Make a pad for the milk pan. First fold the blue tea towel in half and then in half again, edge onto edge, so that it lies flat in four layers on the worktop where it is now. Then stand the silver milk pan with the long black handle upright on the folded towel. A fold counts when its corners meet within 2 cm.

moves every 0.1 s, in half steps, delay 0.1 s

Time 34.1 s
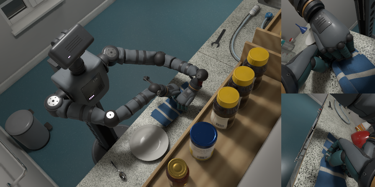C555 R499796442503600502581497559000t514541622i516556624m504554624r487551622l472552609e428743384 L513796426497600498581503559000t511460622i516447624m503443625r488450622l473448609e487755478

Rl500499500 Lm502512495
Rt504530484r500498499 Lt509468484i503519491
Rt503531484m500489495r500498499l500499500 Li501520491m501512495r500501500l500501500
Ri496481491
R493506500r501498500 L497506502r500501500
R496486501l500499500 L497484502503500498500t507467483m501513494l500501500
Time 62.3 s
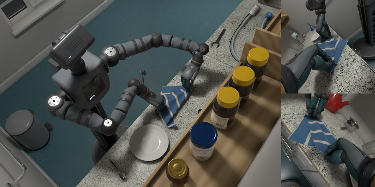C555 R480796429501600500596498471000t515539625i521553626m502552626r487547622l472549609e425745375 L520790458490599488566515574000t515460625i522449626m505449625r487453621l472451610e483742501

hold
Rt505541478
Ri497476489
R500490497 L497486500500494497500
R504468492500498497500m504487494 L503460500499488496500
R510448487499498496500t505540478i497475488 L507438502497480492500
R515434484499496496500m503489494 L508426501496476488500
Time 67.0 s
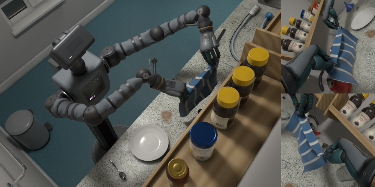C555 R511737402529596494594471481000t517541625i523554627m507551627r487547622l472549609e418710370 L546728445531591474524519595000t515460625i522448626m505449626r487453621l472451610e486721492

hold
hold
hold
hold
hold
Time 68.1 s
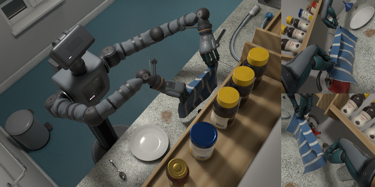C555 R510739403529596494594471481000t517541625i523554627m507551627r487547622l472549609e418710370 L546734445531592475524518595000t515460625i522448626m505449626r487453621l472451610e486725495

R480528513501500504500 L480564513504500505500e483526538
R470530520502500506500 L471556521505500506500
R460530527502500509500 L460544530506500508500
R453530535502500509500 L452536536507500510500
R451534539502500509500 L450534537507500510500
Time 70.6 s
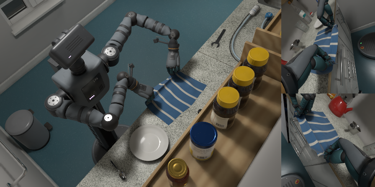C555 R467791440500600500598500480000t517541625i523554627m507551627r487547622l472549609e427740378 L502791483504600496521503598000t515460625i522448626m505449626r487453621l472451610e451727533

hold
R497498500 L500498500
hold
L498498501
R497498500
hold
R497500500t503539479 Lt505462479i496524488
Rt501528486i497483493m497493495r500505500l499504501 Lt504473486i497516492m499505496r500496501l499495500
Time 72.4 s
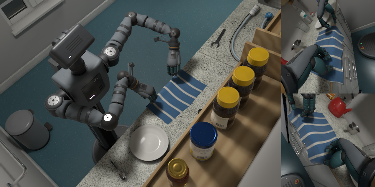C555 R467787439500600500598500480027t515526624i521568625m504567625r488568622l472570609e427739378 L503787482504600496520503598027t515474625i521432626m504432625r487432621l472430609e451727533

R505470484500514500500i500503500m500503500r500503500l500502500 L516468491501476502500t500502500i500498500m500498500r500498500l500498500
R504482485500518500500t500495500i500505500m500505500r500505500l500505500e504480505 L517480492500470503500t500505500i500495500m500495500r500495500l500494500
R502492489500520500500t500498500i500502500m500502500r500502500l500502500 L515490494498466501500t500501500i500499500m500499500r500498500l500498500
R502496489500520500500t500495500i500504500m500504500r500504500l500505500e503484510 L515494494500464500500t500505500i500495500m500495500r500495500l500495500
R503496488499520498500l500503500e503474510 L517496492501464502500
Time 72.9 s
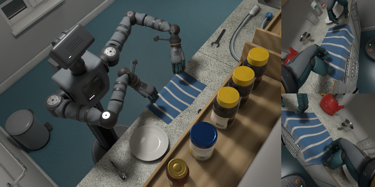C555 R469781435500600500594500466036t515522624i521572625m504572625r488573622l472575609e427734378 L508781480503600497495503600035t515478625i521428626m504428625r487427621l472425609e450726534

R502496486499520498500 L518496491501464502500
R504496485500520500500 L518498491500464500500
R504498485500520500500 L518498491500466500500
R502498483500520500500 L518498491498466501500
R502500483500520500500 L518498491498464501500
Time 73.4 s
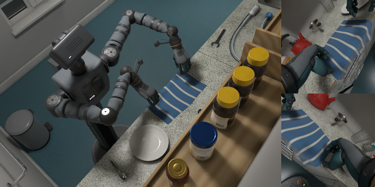C555 R471780431500600499586499448042t515518624i521575625m504575625r488576622l472578609e427730380 L514780478502600499461502592042t514482625i521425626m504424625r487424622l472422609e449724534

R502500483500520500500e503490510 L518498491501464502500
R502500486500518500500e502482509 L517498492501466502500
R502498486499518498500e502486509 L517498492500468500500
R502498489499516498500e502492509 L515498494500472500500
R500500490500512500500e501498504 L511498494500476500500
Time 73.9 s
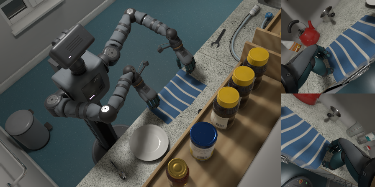C555 R472780427501600499575499434042t515518624i521575625m504575625r488576622l472578609e428727381 L520780476501600500434501575042t514482625i521425626m504424625r487424622l472422609e451721532

Re500502500
R498498497500502500500 L499498498500496500500
hold
hold
hold
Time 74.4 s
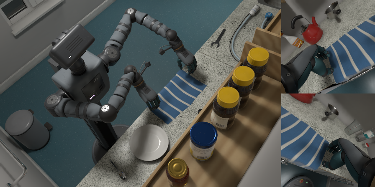C555 R473780426500600499572499430042t515518624i521575625m504575625r488576622l472578609e428727382 L521780475501600500428501569042t514482625i521425626m504424625r487424622l472422609e452720532

hold
R510508487502494499500t500498500i500502500m500502500r500502500l500502500 L512508486t501502500i500499500m500499500r500499500l500498500
R528516474500486497500 L530516473
R538526464499480498500e493520473 L544526462500498500500m500499500l500499500
R540532463499478498500e492542469 L547532460r500499500
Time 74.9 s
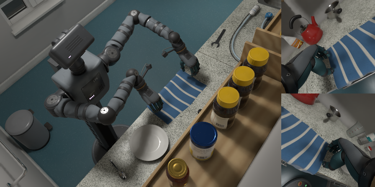C555 R477783422501600499577499436045t514517624i521577625m504577625r488577622l472579609e427728379 L526783472501600500428501569044t515483625i521424626m504424625r487423622l472421609e456722530

R530540470502484499500e493552480 L535540469
R517542482e494548489 L518542481
R507536492499498498500e498540501 L507536492499498498500
R502526496e499536506 L500526497
R499514498 L499514498
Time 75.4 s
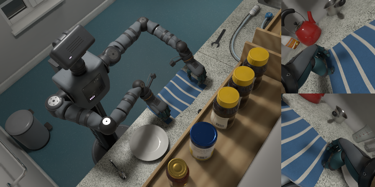C555 R484793416501600499583499444045t514517624i521577625m504577625r488577622l472579609e425740374 L534794465500600499427501568045t515483625i521424626m504423625r487423621l472421609e466731524

hold
R496500498
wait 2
R496500501 L496498501
R497502500 L496500501
hold
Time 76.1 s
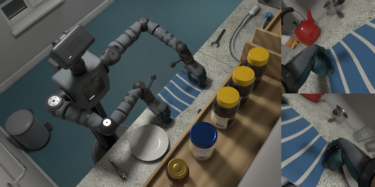C555 R484795416501600499583498444045t514517624i521577625m504577625r488577622l472579609e425742374 L534795465501600499427501568045t515483625i521424626m504423625r487423621l472421609e466731524

hold
R496502501 L496500498
R499502498 L498502497
R512500489 L507502490
R525502477t501500500 L518502481
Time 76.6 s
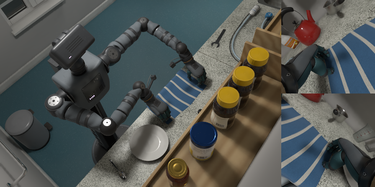C555 R484795416501600499583498444045t514516624i521577625m504577625r488577622l472579609e425742374 L534795465501600499427501568045t515484625i521424626m504423625r487423621l472421609e466731524

R533502468 L527502475t500499500
R538502464 L530502473i500499500
R540502463t501502500 L531502472
R538502464 L531502472i500498499
R538502464t500503500 L530502473t500498500m500499500
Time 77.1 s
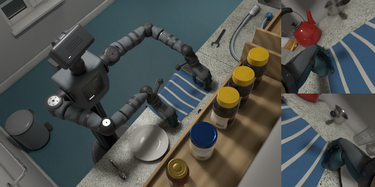C555 R494796408501600500583499444047t515515624i521577625m504577625r488577622l472579609e425741374 L541795459501600499427501568045t515484625i521424626m504424625r487423621l472421609e473738517

R537502465 L528502474
R532502469t500504500 L525502477
R524502475 L518502481i500501500
R510502487m501501500 L509502488i500501501
hold
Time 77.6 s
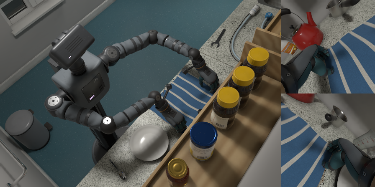C555 R503796399501600500583499444045t515517624i521577625m504577625r488577622l472579609e425741375 L549795452500600499427501568046t515484625i521422625m504423625r487423621l472421609e479743509

R497502500
Rt500502500
R497500500m499500500 L496498501
R497486500 L492478503t500498499
R492468503 L489456508
R478456517500506500500t500499500 L470448530t500501500
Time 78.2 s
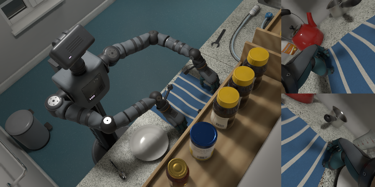C555 R504795399501600500583499444044t515518624i521577625m504577625r488577622l472579609e426740376 L549794452500600499427501568044t515482624i521423626m504423625r487423621l472421609e479743509

R465456533500510500500 L450454550
R457466547500512500500t500498500 L446468555
R456476548500514500500 L456478545
R460484540500512500500 L475490523
R468488531500510500500 L491498504501498502500
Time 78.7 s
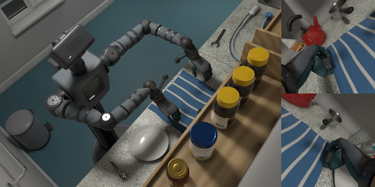C555 R496785408501600499577499436045t515517624i521577625m504577625r488577622l472579609e426735377 L539783464501600499427502568045t515483624i521423626m504423625r487423621l472421609e469733522

R482494516
L499498498500500500500
R496498501
hold
hold
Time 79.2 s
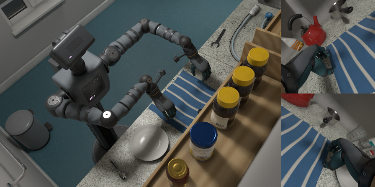C555 R492783412501600499574499433045t515517624i521577625m504577625r488577622l472579609e427734379 L539783464500600499426501567045t515483624i521423626m504423625r487423621l472421609e468732522

hold
R501518504 L497516500
R504534509501500502500 L497532500
R504540509 L497540500
R501540504e501528512 L497540500
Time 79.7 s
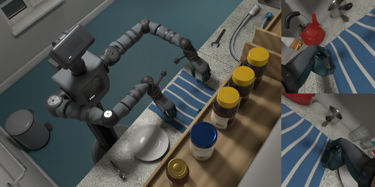C555 R493788414500600500574500433045t515517624i521577625m504577625r488577622l472579609e428736380 L539788464500600499426501567045t515483624i521423626m504423625r487423621l472421609e469733522

R498534501e502524509 L496534498
R497524500e500516507 L494522499
R497510500e500510507 L496510501
hold
hold
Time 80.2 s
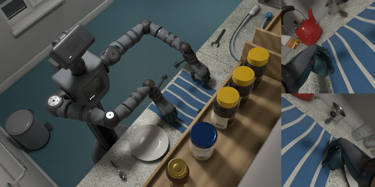C555 R494795414500600500574500433045t515517624i521577625m504577625r488577622l472579609e428741382 L539795464500600499426501567045t515483624i521423626m504423625r487423621l472421609e469734521

hold
R496500498 L496500498
R496502498
R497502500 L497502500
R497502500 L497502500
R496502501
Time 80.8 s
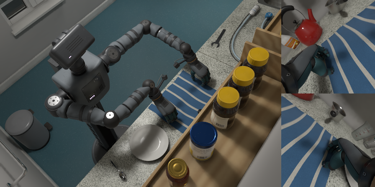C555 R494796414500600500574499433045t515517624i521577625m504577625r488577622l472579609e428741382 L539795464501600499426501567045t515483624i521423626m504423625r487423621l472421609e469734521

R497504500 L496502501
Rt500505500i500495500m500495500r500495500l500496500 L496504501t500495500i500506500m500505500r500505500l500505500
hold
R496506501i500495500m500495500r500495500l500496500 L497504500i500506500m500505500r500505500l500505500
Rt500505500i500495500m500495500r500494500l500496500 Lt500496500i500506500m500505500r500505500l500505500
Ri500495500m500495500r500494500l500495500 Lt500496500i500506500m500505500r500505500l500505500
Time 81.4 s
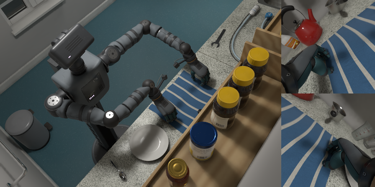C555 R494796415500600500574500433037t515520624i521572625m504572625r488572622l472575609e428741382 L539795464501600499426501567037t515480624i521429626m504428625r487428621l472426609e470734521

Ri500495500m500495500r500494500 Lt500496500i500507500m500505500r500505500l500505500
Rt500505500i500495500m500495500r500494500l500495500 L497506500t500495500i500507500m500505500r500505500l500505500
Rt500506500i500495500m500495500r500494500l501495500 Lt500495500i500507499m500505500r500505500l500505500
Ri500495500m500495500r500494500l501494500 Lt500495500i500507499m500505500r500505500l500505500
Rt501506500i500495500m500495500r500494500l500494500 Lt500494500i500507500m500505500r500505500l500506500
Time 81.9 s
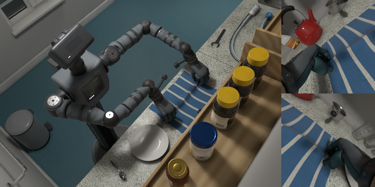C555 R494796415500600500574500433026t514523625i521564625m504565625r488562622l472568609e428741382 L539795464501600499426501567023t515475625i521438625m504436625r487436622l472434609e470734521

R498506497t501507500i500495500m500495500r500494500l500495500 Lt500494500m500505500r500505500l501506500
Ri500495500m500495500r500494500l500494500 L496504498t500494500i500505500m500505500r500505500l501506500
Rt500507500i500495500m500495500r500494500l500494500 Lt501494500i500507500m500505500r500505500l500506500
Rt500507499i500495500m500495500r500494500l500494500 Lt501494500i500506500m500505500r500505500l500505500
Rt500508499i500494500m500495500r500494499l500494500 Lt501494500i500507499m500505500r500505500l500505500
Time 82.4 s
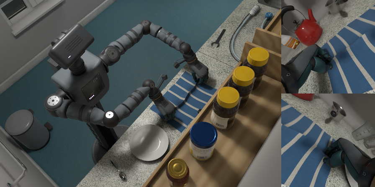C555 R494796415500600500574500433012t515529625i521556626m504557625r487553622l472558610e428741382 L539795464501600499426501567008t515468625i521447626m504444625r487443622l472443609e470734521

Rt500507500i500494500m500495500r500494499l500494500 Lt500493499i500506498m500505500r500505500l500506500
Rt500505500i500494499m500495500l500494500 Lt500493500m500505500r500505500l500506500
Rt500505500i500494499m500495500r500498500l500495500 Lt500497499i500502499m500505500r500505500
Rt500507500m500494500 Lt501490497i499505498m500502499r500504500
Rt501509497i499495498m501497498 Lt503474490i498514494m500506496
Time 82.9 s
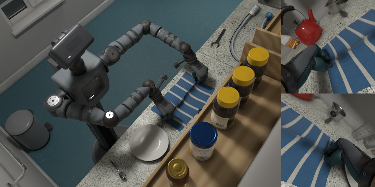C555 R494795414501600500574499433000t515535625i521550626m503550626r487547622l472550610e428741382 L539795464501600499426501567001t515466626i521451625m504450626r487451622l472451609e470734521

Rt503525490i498487494m501493496 Lt505461482i497520490m501509494
Rt505539481i497480490m502489494 Lt506458479i498522489m501510495
Rt506542478i498478489m501488494
hold
hold
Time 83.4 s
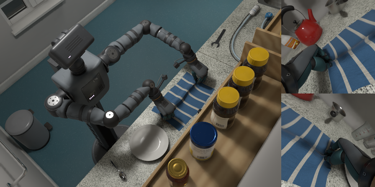C555 R494795414501600500574499433000t515537625i522548625m507549626r487547621l472549610e428741382 L539795464501600499426501567000t515464625i521450625m504454624r487453622l472451609e470734521

hold
hold
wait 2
R493482500 L494480502
R490458503 L492456503503500500500
R477442512501502502500 L482440509504500502500
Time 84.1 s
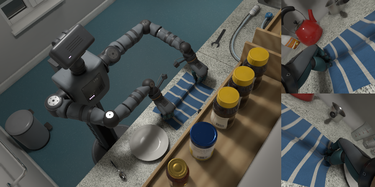C555 R494793415500600500574500433000t515538625i522548625m506549626r487547621l472549610e428740382 L539793464500600500426500567000t515463625i522450625m503454624r487453622l472451609e469734521

R461440521504504505500 L468438517505502504500
R448448531508504507500e501464504 L458446521508506507500e492490509
R443458537509506508500e500456507 L453458525509508508500e482486513
R443462537508506511500e499452508 L452464526509506508500
R441464539508506511500e498446514 L452464526507506510500
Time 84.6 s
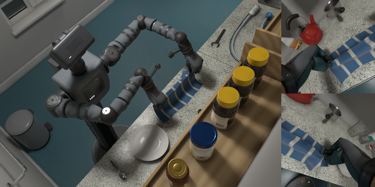C555 R482779423495600505571507430000t515538625i522548625m506549626r487547621l472549610e428730381 L529779470495600507429492570000t515463625i522450625m503454624r487453622l472451609e464729526

R440464537510506510500e495444514 L452462526508506511500
R440464537510506510500e492446513 L452464526510506510500
R443466535509506508500 L455466523509508508500
R447470532509506508500 L458468521508506507500
R456476525506506508500 L466474518508504507500
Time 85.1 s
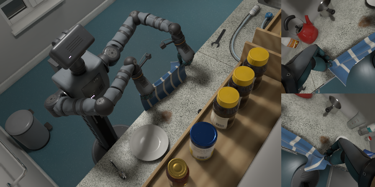C555 R466769433487598514566519427000t515538625i522549625m506549626r487547621l472549610e426716384 L517769478488598515435480573000t516463625i522450625m503454624r487453622l472451609e457723529

R467482519504504505500 L474482515505504506500
R481490512502500503500 L483490508
hold
hold
hold
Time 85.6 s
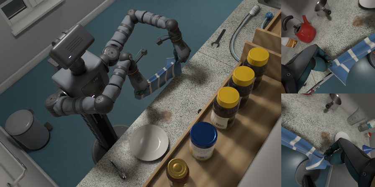C555 R461766437484597517563524426000t515538625i522549625m506549626r487547621l472549610e426715385 L512766481485597518437476574000t516463625i522450626m503454624r487453622l472451609e454722531

hold
hold
L497498500
hold
R498500497 L499500498
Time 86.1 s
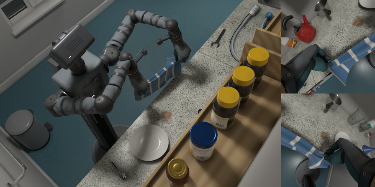C555 R461766437484597517563524426000t515538625i522549625m506549626r487547621l472549610e426715385 L512766480485597518437476574000t516463625i522450626m503454624r487453622l472451609e454722531

R506510488502502499500e498498494 L507510490
R518522474e495494486 L519522476
R530524460e491490482 L531526462
R537522453e493498480 L538522454
R539524451 L538524454
